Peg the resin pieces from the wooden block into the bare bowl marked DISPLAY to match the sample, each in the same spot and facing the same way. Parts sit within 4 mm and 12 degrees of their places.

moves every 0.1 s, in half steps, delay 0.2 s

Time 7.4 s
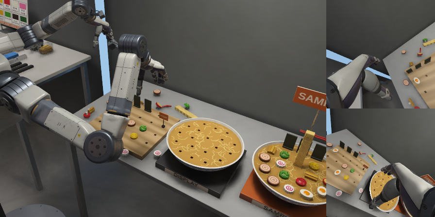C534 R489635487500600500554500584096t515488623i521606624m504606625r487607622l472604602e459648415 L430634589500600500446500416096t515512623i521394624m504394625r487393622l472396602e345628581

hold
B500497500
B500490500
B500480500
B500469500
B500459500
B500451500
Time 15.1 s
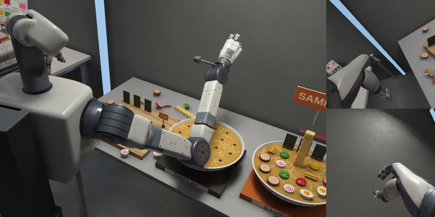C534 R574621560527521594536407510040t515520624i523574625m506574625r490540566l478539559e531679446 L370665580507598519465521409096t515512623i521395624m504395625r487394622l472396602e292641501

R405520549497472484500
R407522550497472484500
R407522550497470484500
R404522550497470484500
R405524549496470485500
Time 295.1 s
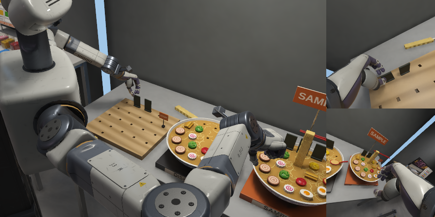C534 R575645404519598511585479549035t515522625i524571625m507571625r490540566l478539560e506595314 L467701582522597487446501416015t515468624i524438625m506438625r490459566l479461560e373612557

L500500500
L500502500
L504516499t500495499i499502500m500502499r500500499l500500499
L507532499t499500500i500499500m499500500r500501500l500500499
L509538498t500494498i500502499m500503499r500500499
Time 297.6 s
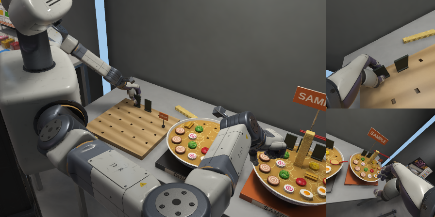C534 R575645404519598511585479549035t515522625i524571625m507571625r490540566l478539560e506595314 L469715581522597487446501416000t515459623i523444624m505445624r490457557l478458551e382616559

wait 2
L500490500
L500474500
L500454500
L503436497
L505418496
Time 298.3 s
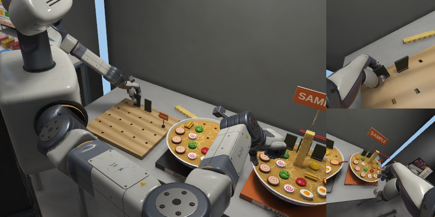C534 R575645404518598511585479549035t515522625i524571625m507571625r490540566l478539560e506595314 L469712581522597487446501416000t515459623i523444624m505445624r490457556l478458551e381615559

L508404494
L517396489
L528396480500500500500
L543406467
L558424458
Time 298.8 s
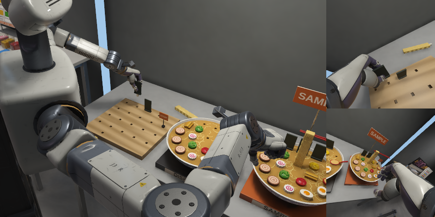C534 R575645404519598511585479549035t515522625i524571625m507571625r490540566l478539560e506595314 L471691580522597487446501416000t515459623i523444624m505445624r490457556l478458551e371611556

L574446445500500500500
L584470439502498499500
L588486436e591494524
L588496434502500499500e602492518
L589498432e604492511
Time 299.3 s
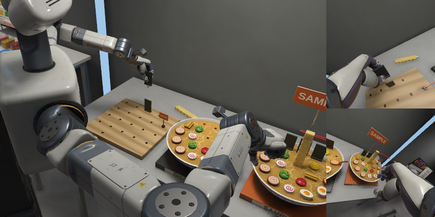C534 R575645404519598511585479549035t515522625i524571625m507571625r490540566l478539560e506595314 L487673568522597488447502415000t515459623i523444624m505445624r490457556l478458551e381610559

L588502431502500499500
L588500434
L588502434502500499500
L588500434t501483493i499509497e610498483
L588500434502500499500
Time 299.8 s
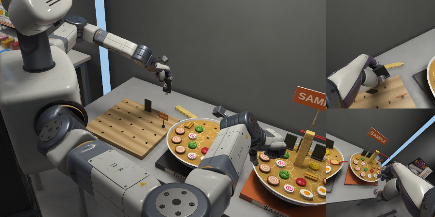C534 R575645404519598510585479549035t515522625i524571625m507571625r490540566l478539560e506595314 L510672550523597489447503415000t515459623i523444624m505445624r490457556l478458551e408609561

L588502434
L587506432502498499500
L588510434e603510452
L588512434502500499500e596508447
L586516435502500499500e590510442
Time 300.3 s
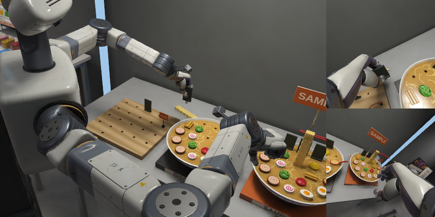C534 R575645404519598510585479549035t515522625i524571625m507571625r490540566l478539560e506595314 L533673533524597490447504415000t515459623i524444625m505445624r490457556l478458551e436611554

L585520433
L582524436502500499500
L577528440
L559534455
L531540478e528520464
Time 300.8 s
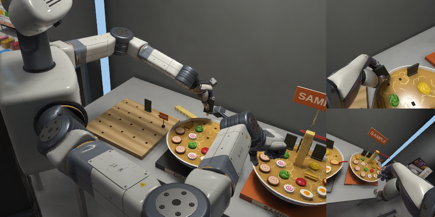C534 R575645404519598510585479549035t515522625i524571625m507571625r490540566l478539560e506595314 L556678516524597491448505415000t515459623i524444625m505445624r490457556l478458551e459615538

L509534495500500497500
Li498510496
L498504501
hold
hold
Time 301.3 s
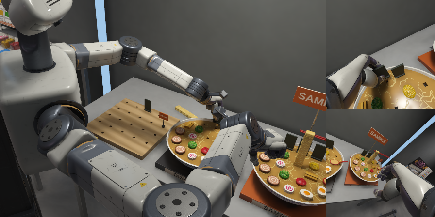C534 R575645404519598511585479549035t515522625i524571625m507571625r490540566l478539560e506595314 L564686510525596491448506415000t515459623i524444625m505445624r490457556l478458551e467620530

hold
L498502501
L497506500
L497508497502502499500
L497508497
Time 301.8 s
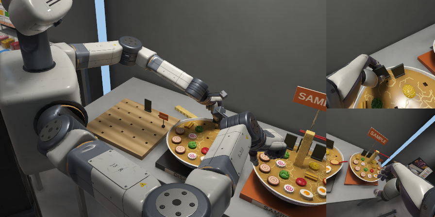C534 R575645404518598511585479549035t515522625i524571625m507571625r490540566l478539560e506595314 L564686510525596491448506415000t515459623i524445625m505445624r490457556l478458551e467620530

L499508498501502502500
L499508498501502502500
L499506498
L499506498
L500506500
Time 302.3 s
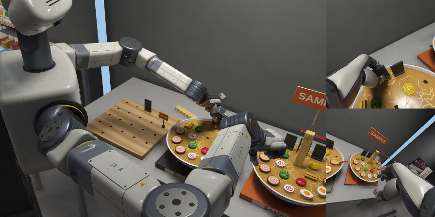C534 R575645404519598511585479549035t515522625i524571625m507571625r490540566l478539560e506595314 L564688509525597492446507416000t515459623i524445625m505445624r490457556l478458551e467621529

L500506500
L500504500
L500506500
L500508500
L500510500
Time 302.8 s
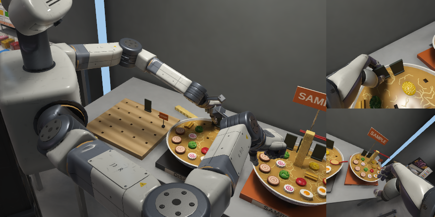C534 R575645404519598511585479549035t515522625i524571625m507571625r490540566l478539560e506595314 L563689509525597492446507416000t515459623i524445625m505445624r490457556l478458551e467622529

L500510500
L500510500
L500508500
L500508500
hold
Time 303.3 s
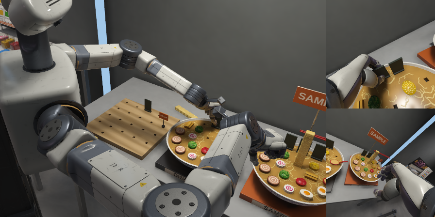C534 R575645404519598511585479549035t515522625i524571625m507571625r490540566l478539560e506595314 L563692509525597492446507416000t515459623i524445625m505445624r490457556l478458551e467623529

hold
Lt501487495i498508497m501507497
Lt500496499i499503499m500502499
Lt500501500i500499500m500499500
Lt500503500i500497500m499497500
Lt500504500i500496500m499496500
Li500497500
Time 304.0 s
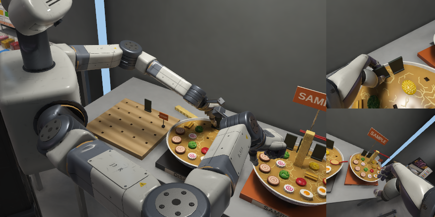C534 R575645404519598511585479549035t515522625i524571625m507571625r490540566l478539560e506595314 L563693509525596492446507416002t515461623i523444625m506444625r490457556l478458551e467624529

Lm500498500r500501501l500501501
Lt500503500i500499500m501498500r500500503l500500503
Lt500503501i500499501r500502506l500501504
Lr500501503l501503504
L500498500t501502501i500499501r500503504l501502505
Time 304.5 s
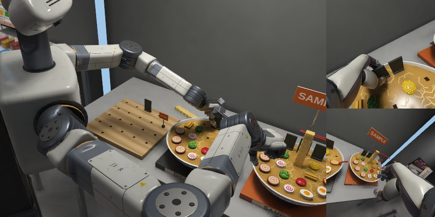C534 R575645404519598511585479549035t515522625i524571625m507571625r490540566l478539560e506595314 L563693509525597492446507416010t514465623i523440625m505440625r490458557l478459552e467624529

L500482500i500499500m501499501r500502504l501501503
L500464500l500499503
L500452500l501500502e499470508
L500450500r500499501e501468507
L500446500r500499501e495468509
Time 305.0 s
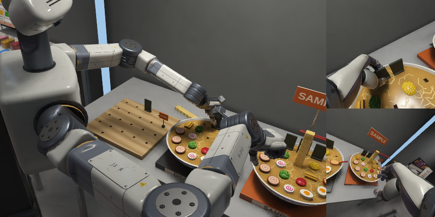C534 R575645404518598511585479549035t515522625i524571625m507571625r490540566l478539560e506595314 L563689509525596492446507416015t515468624i523438626m506438625r490461564l478461558e467622529

L494448502e489472514
L467458517e469472535
L434470533498500501500e449476557
L409478546e424480572
Re500500500 L400488551496500501500e414486572
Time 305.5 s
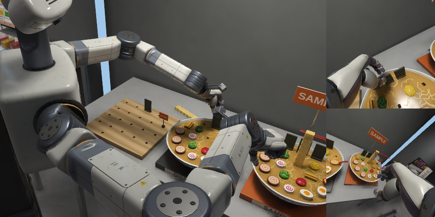C534 R575645404519598511585479549035t515522625i524571625m507571625r490540566l478539560e506594314 L562677509525596492446507416015t515468624i523438626m507438626r490460566l479461560e464614534

L395492552496500501500
L394502550495500504500
L398504549
L398516549497500503500e397500545
L403534548497500503500e404506534
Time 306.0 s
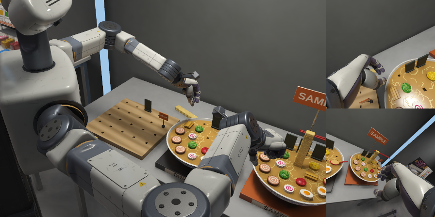C534 R575645404519598511585479549035t515522625i524572625m507571625r490540566l478539560e506595314 L535673523525596490446505416015t515468624i523438626m507438626r490460566l479461560e442611551

L404550547497500503500e408510526
L413562542497500503500
L425562538497500503500
L451562525
L478552511
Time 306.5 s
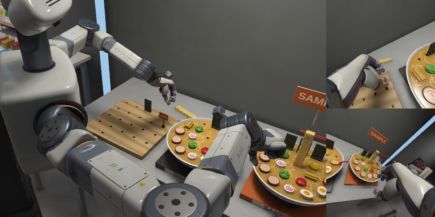C534 R575645404519598511585479549035t515522625i524571625m507571625r490540566l478539560e506595314 L510683535523597488446502416015t515468624i523438626m507438626r490460566l479461560e417613560

L494532502
L500512500
hold
hold
hold
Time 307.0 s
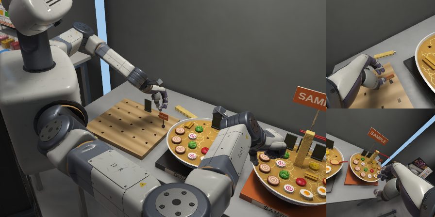C534 R575645404519598511585479549035t515522625i524572625m507571625r490540566l478539560e506595314 L503693538522597487446501416015t515468624i523438626m507438626r490460566l479461560e411617561

L503516497t500497499i500502499m500502499
L505532496t500493498i500504499m499504498r500500498l500500498
L505538496t500498499i500502499m500502499r500500501l500500499
L506534498t500495499i500503499m500503499r500500499l500500499
L505532496t501492498i499504499m500504499r500500497l500500498e517510496
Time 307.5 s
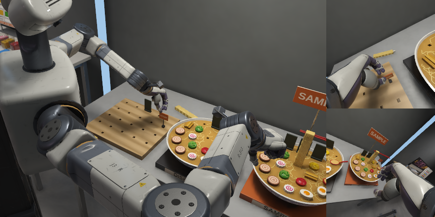C534 R575645404519598511585479549035t515522625i524572625m507571625r490540566l478539560e506595314 L504697538522597487446501416011t515465624i523440625m506439625r490460565l479461559e412619560

L503528497t501489496i499505498m499505498r500500497l501500497
L504524499t501491497i499504499r500500497
L503524497t499509503i501496502m500496502r500500502l500500502
L502516499t499511503r500499503
Lt499512504i501495502m501495503
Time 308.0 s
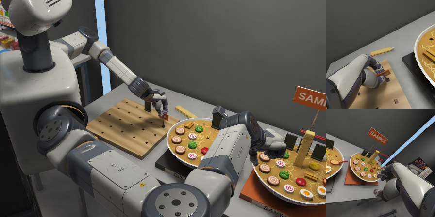C534 R575645404519598511585479549035t515522625i524572625m507571625r490540566l478539560e506595314 L505704537522597487446501416000t516458621i523444624m506443623r490460562l479461556e416622559

Lt500504501i500499500m500499501r500500502l500500502
Lt500499500
Lm500501499
L500500500t500492499i500506500m500506499
Li500505500
Li500506500m500505500
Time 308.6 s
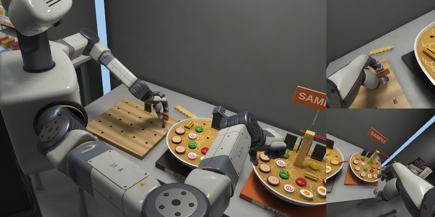C534 R575645404519598511585479549035t515522625i524571625m507571625r490540566l478539560e506595314 L505706537522597487446501416013t515467625i523440625m506440626r490460566l479461560e416623559

Lt500496500i500506500m500505500
Lt500501500m500505500
Lt501493497i499504498m500503498r500500499l500500499
Lt502483493i498507496m499505496r500500497l501500497
Lt503475489i498508495m499507494
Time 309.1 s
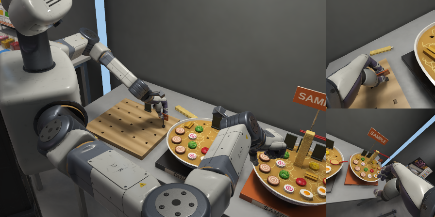C534 R575645404519598511585479549035t515522625i524571625m507571625r490540566l478539560e506595314 L505706537522597487446501416000t515462625i524447627m506446626r490460566l479461560e416623559

Lt503478491r500500497
Li497510495m500509495r500500497l501500497
Lt502481492
Lr500500497
Li498511496r500500497l500500498
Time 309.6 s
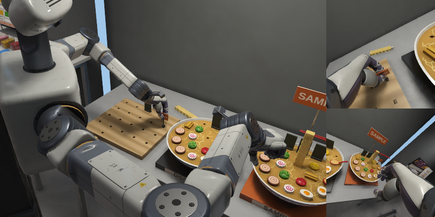C534 R575645404519598511585479549035t515522625i524571625m507571625r490540566l478539560e506595314 L505706537522597487446501416000t515459623i524447625m506446624r490460562l479461557e416623559

hold
hold
Lr499499498l500499498
L500490500
L500472500
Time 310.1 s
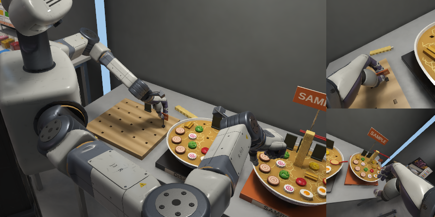C534 R575645404519598511585479549035t515522625i524571625m507571625r490540566l478539560e506595314 L505706537522597487446501416000t515459623i524447625m507446624r491460559l479461553e416623559

L506454495
L519438485t503481492r500498499l500499499
L537426473e532468498
L554422461
L566420454
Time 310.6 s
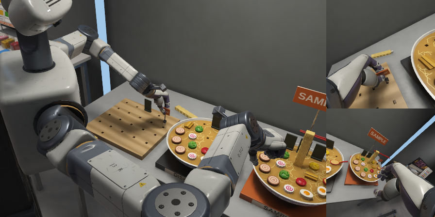C534 R575645404519598511585479549035t515522625i524572625m507571625r490540566l478539560e506595314 L507698536522597487446501416000t515459623i524447625m507446624r490459557l479460552e416620560

L569422452502500499500
L574424448
L575434444502500499500e586470466
L580450440503500500500
L589468435
